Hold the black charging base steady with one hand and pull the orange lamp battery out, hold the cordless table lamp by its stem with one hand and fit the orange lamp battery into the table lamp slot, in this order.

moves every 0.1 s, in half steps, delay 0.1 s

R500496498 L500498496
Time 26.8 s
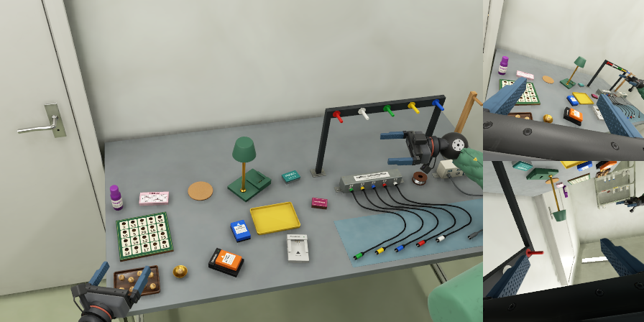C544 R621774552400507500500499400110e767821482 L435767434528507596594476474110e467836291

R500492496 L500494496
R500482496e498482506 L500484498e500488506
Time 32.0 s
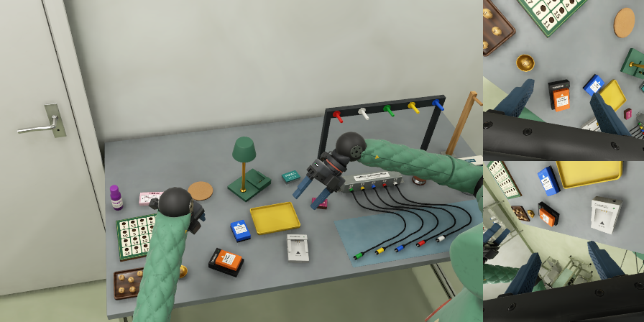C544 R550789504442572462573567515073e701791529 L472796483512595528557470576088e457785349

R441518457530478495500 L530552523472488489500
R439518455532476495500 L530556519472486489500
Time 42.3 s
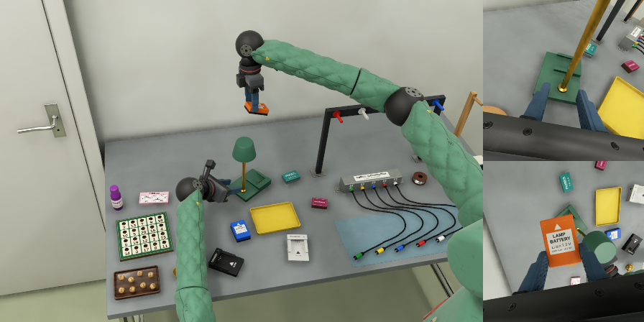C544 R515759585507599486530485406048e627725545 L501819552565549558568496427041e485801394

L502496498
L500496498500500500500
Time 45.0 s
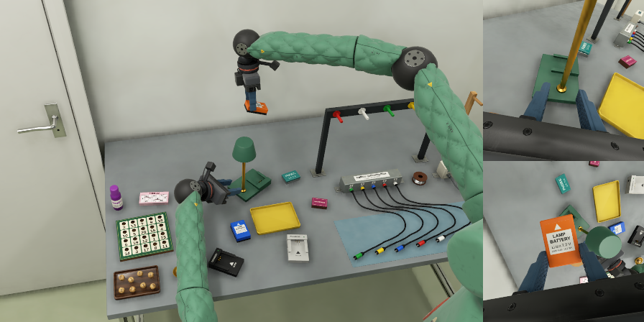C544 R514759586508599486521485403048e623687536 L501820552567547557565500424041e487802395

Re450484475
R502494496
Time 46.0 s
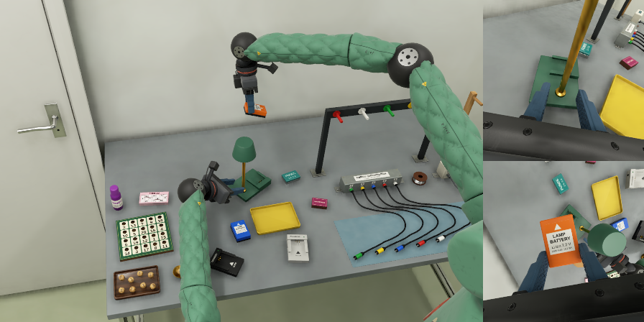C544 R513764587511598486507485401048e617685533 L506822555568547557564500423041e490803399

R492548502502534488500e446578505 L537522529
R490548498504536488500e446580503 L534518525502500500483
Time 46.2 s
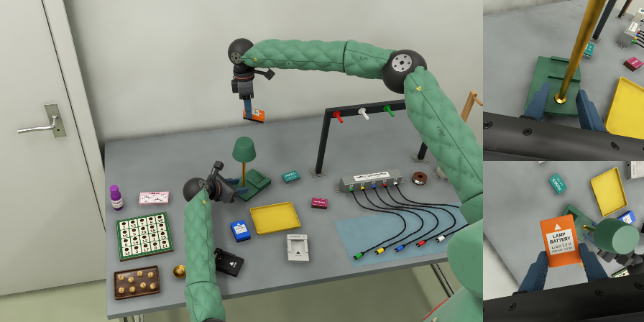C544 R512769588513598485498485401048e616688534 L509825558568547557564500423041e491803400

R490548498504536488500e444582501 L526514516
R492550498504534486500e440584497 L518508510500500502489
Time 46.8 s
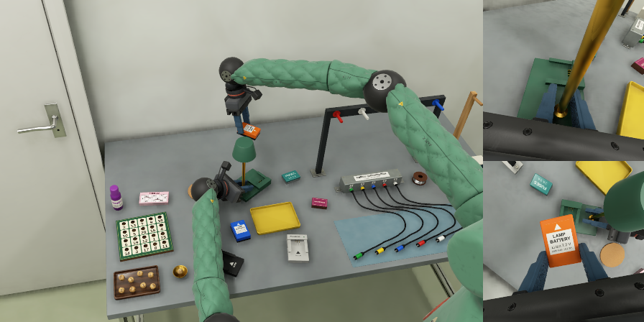C544 R508789588520596481456492411048e605708534 L514829562568547557564501423022e496804405

R488602494502534488500
R490600492502534488500 L502506498500500500478
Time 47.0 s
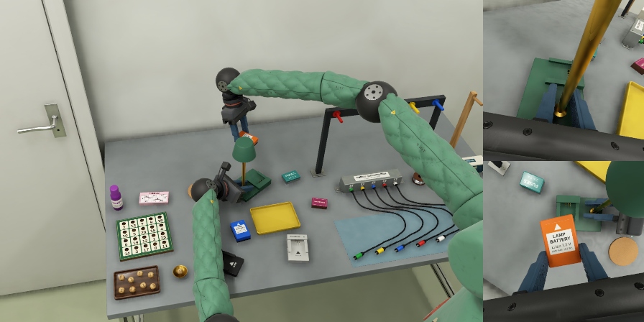C544 R507798588522595479447494415048e603713534 L514829562568546557564500424022e496804404

R496594488504530488500
R500588486504526490500 L500506496498500502500
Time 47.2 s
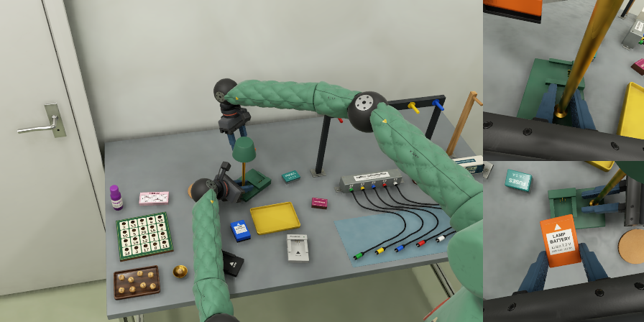C544 R506809588523595477437497423048e598721533 L514829562568546557564500423019e496804405

R504564490
R504546492500506498500
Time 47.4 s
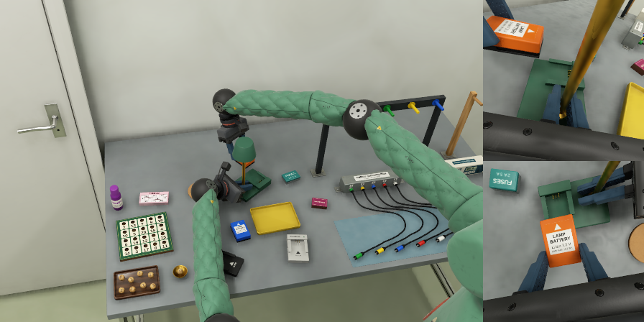C544 R506818587524594476431500428048e595727531 L514829562568546557564500423011e496804405

R502526494
R502522492
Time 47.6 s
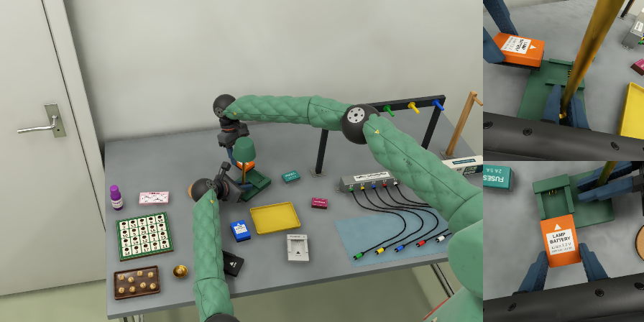C544 R506822586524594476430500429048e594731531 L514829562568546557564500423011e496804405

R504516494
R504514494
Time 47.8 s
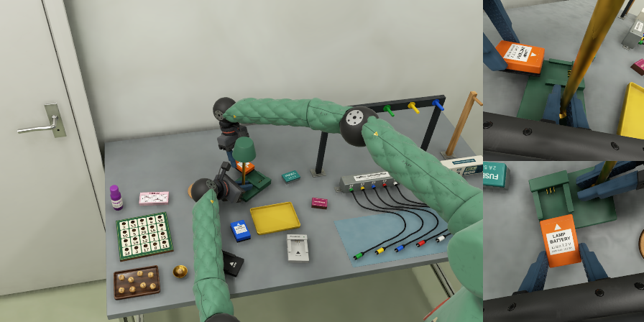C544 R506826586524594476430500429048e594733531 L514829562568546557564500423011e496804405

hold
R502498496
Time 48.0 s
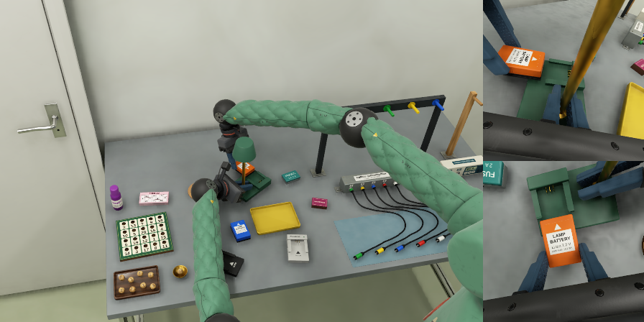C544 R506827586524594476430500429048e594734531 L514829562568546557564500423011e496804405

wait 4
R502496498
R504496498
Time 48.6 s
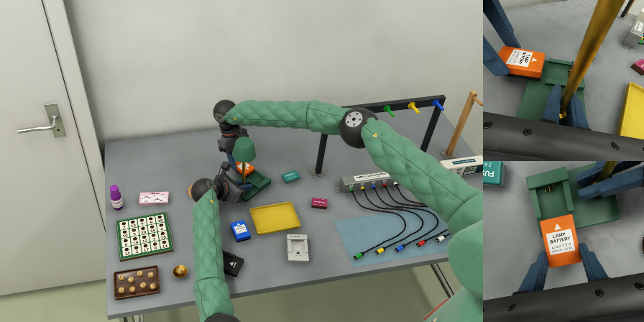C544 R506827586524594476430500429048e594734530 L514829562568546557564500423011e496804405

hold
hold
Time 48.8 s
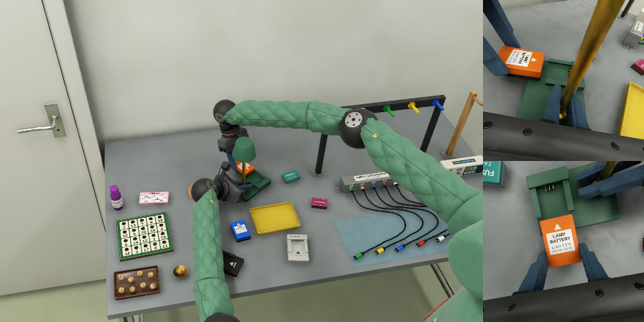C544 R506827586524594476430500429048e593734530 L514829562568546557564500423011e496804405

hold
R504496494502498500500
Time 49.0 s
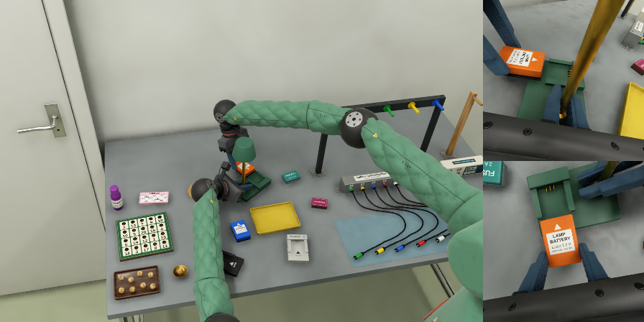C544 R506827586524594476430500429048e594734531 L514829562568546557564500423011e496804405

R506498492502498502500
R510498488
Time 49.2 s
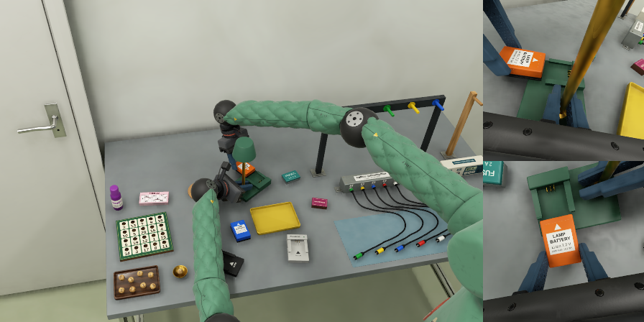C544 R506827586524594477430500428048e594734531 L514829562568546557564500423011e496804405

R514498484 L500508494
R520498478 L500510494
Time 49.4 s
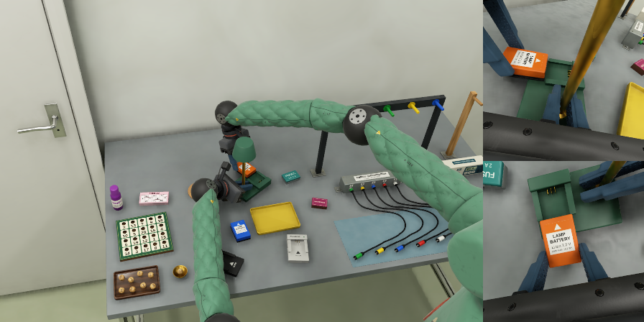C544 R507827585524594477431500428048e596733532 L514829562568546557564500423011e496804405

R527498472 L498512494
R529498471 L498516494498498502500
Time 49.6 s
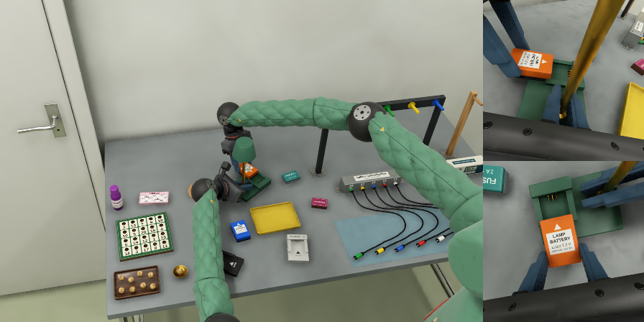C544 R509827583524594477430500428048e599731534 L514829562568546557564500423011e496804405

R529498471e508502504 L498520494e512500512
R522498476 L496522494498496502500e514504510
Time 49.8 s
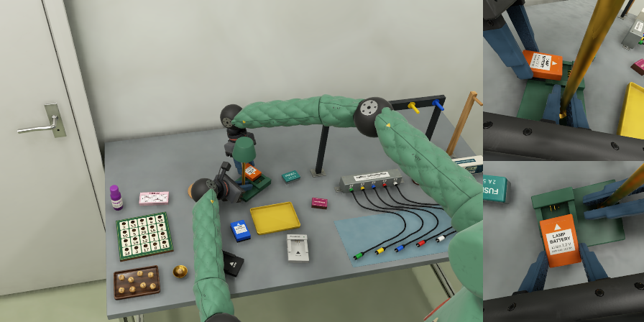C544 R512827580524594477431500428048e604728536 L514829562568546557564500423011e496804405

R516498480 L496522496
R512498484 L494522496
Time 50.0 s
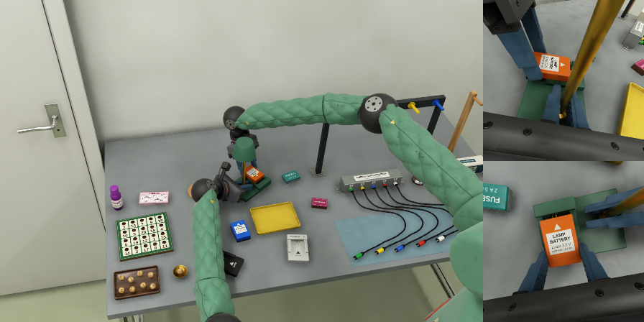C544 R514827578523595477430500428047e607726537 L514829562568546558565500424011e497804405

R512500484498500498500e496528500 L492522498498496504500e510500512
R512500484e496534500
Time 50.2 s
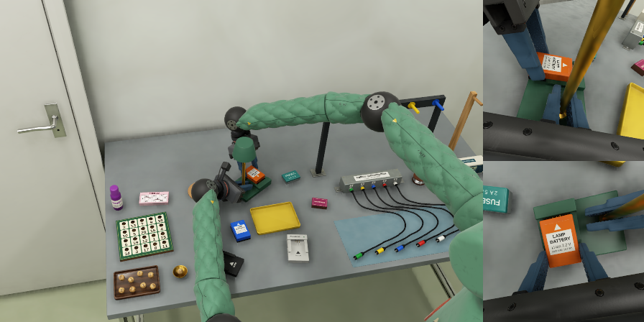C544 R515827577523595478430500429048e609725538 L514829562568545558565500424011e497805405

R512500484e494538500
hold
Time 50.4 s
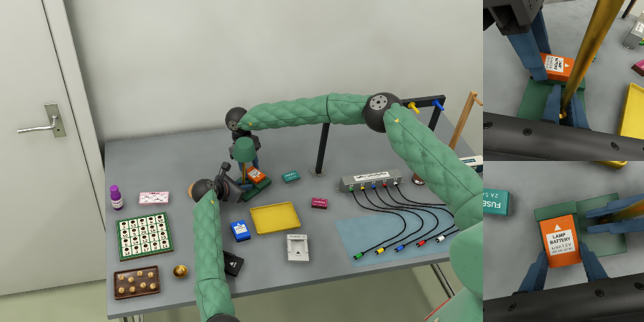C544 R516827576523595477430500429048e611727539 L514829562568545558565500424011e497804405

hold
R502498494 L496516496498500504500
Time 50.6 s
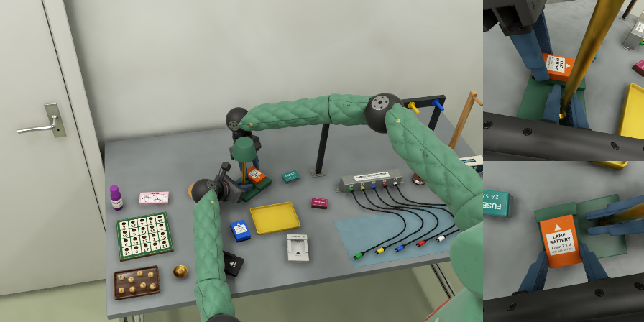C544 R516827576523595477430500429048e611727539 L514829562567545558565500424011e497805405

R498498498 L498512494
R498496500 L500508494498502504500
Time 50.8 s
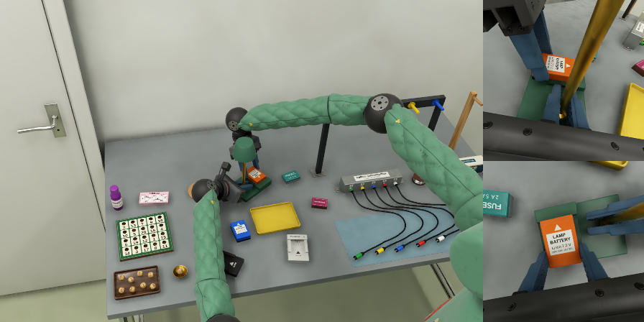C544 R516828576524594477430500429048e611728539 L514829562567545558565500424011e497805404

R496496500 L500506494
hold
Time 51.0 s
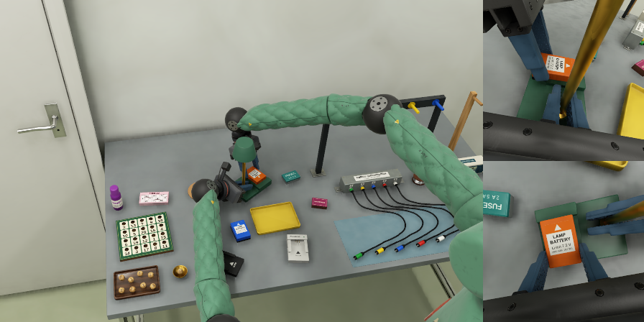C544 R516828576524594476430500429048e611728539 L514829562568545558565500424011e497805405

hold
L500506494498502502500
hold
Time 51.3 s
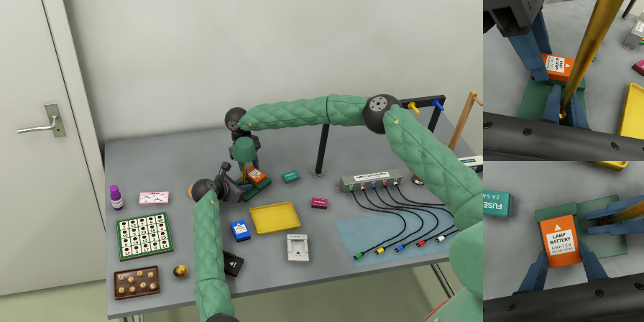C544 R516828576524594476430500429048e610728539 L514829562568546558565500424011e497805404

hold
R498496500 L500498496
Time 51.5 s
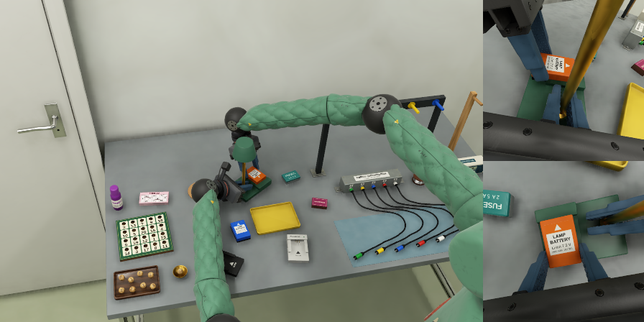C544 R516828576524594476430500429048e610728539 L514829562568545558565500424011e497804405

R500496498500500500515 L500492496498500502517
hold
hold
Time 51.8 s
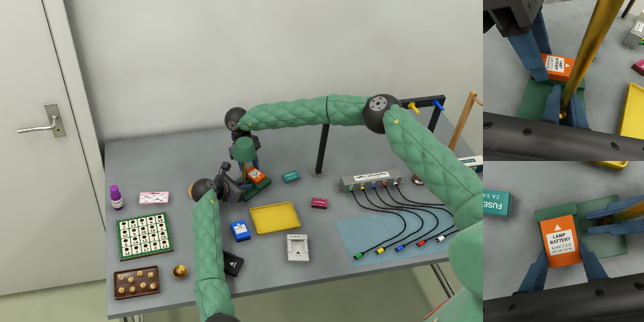C544 R516828576525594476430500429058e610728539 L514829562568546558565500424011e496804404

L500492496
R502490496 L498492494500500502512
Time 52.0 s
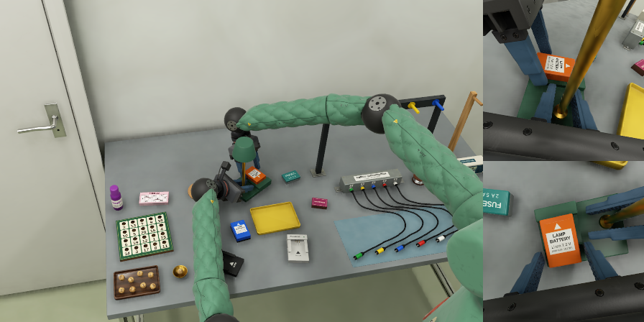C544 R516828577525594476430500429063e611727539 L514828562568546557565500424028e496804404

R496476502 L486484484
R488456508 L466476473
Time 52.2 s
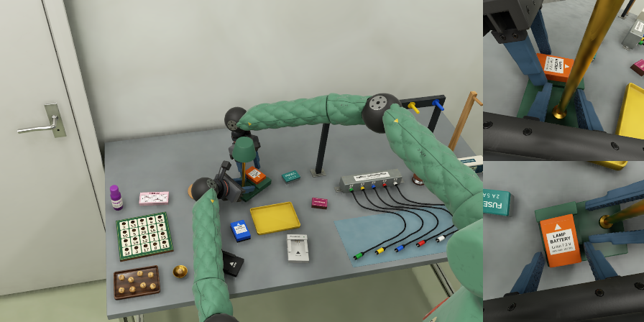C544 R516827577524594476430500429063e611727539 L514828562568546557564500423039e496804404

R480430516 L453464461500500500500
R476416520 L447456453
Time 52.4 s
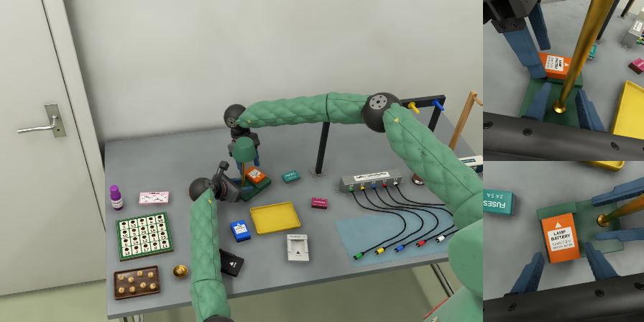C544 R515824578524594476430500429063e610726539 L511826559567547557565501424040e493804402

R474408522 L443448447
R478416522502500500500 L447448451
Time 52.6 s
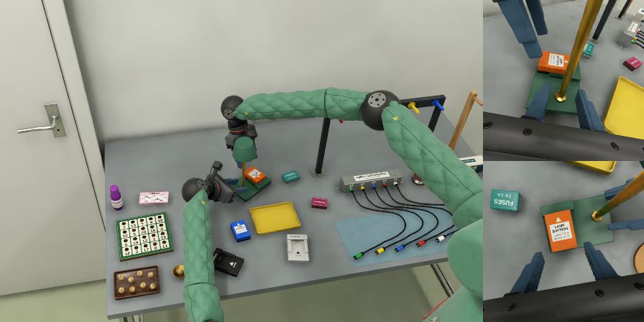C544 R511813581524594476430500429063e607722537 L504821554567547557565501424040e487802395

R484434518 L459458461
R492456510 L476472476
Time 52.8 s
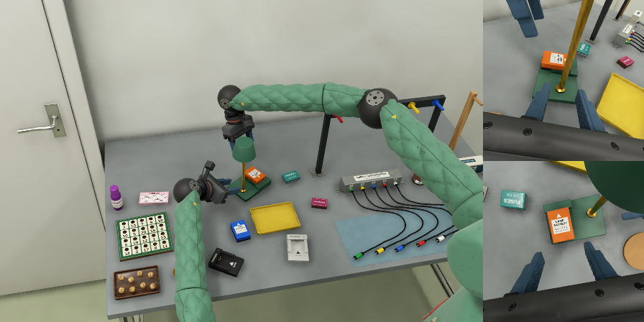C544 R509806583524594476430500429063e606720536 L499816550567547557565501424040e485801393

R498482502 L490488490
hold
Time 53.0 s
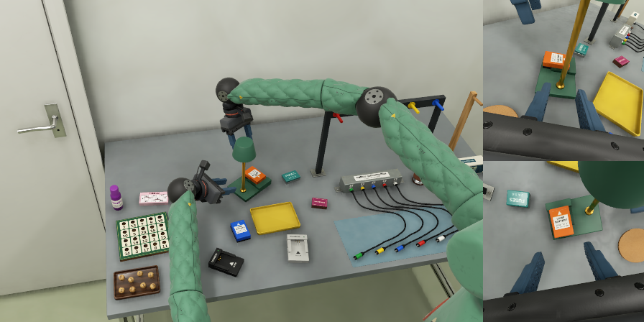C544 R508802584524594477430500429063e604719536 L497814547567547557565501424040e482800391

hold
R502496496 L500496496
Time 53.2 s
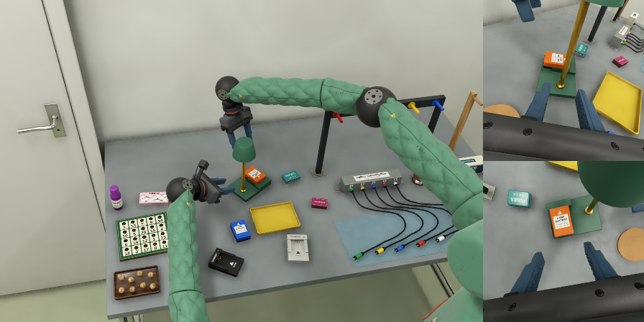C544 R508801584524594477430500428063e604719535 L496813547567547557565500424040e482800391

hold
hold
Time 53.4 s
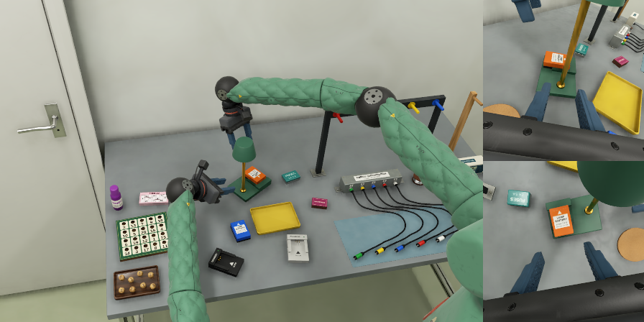C544 R508801584524594477430500428063e604718535 L496813547567547557565500424040e482800391

R502496498 L500496496
hold
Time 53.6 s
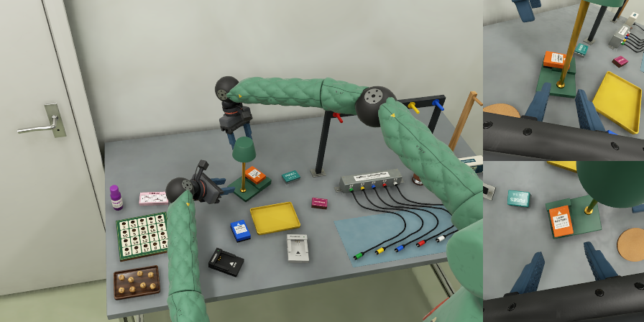C544 R508801584524594477430500428063e604718535 L496813547567547557565500424040e482800391

hold
hold
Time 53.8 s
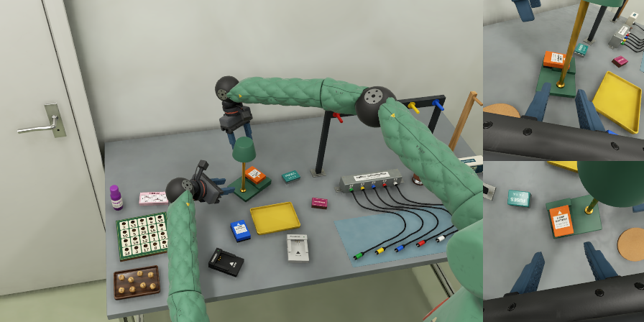C544 R508801584524594477430500429063e604718535 L496813547567547557564500424040e482800391

hold
hold
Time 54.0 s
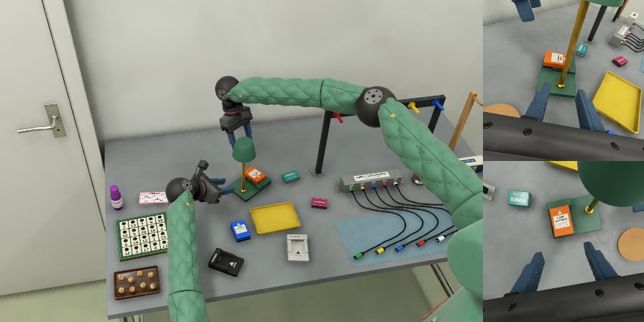C544 R508801584524594477430500429063e604718535 L496813547567547557564500424040e482800391

hold
hold
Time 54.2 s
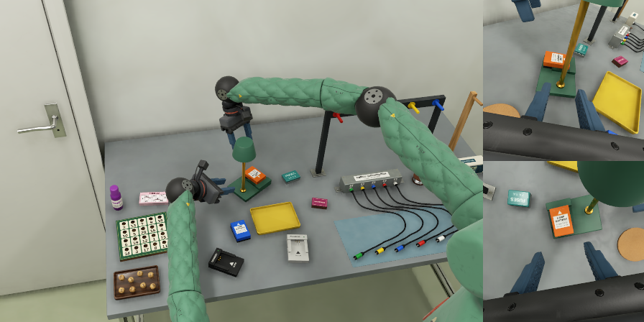C544 R508801584524594477430500429063e604718535 L496813547567547557564500424040e482800391

hold
hold
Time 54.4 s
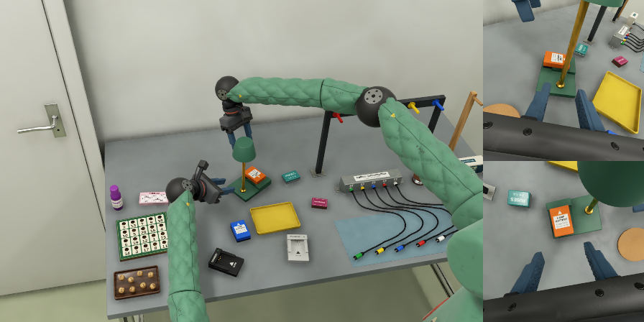C544 R508801584524594477430500429063e604718535 L496813547567547557564500424040e482800391

done
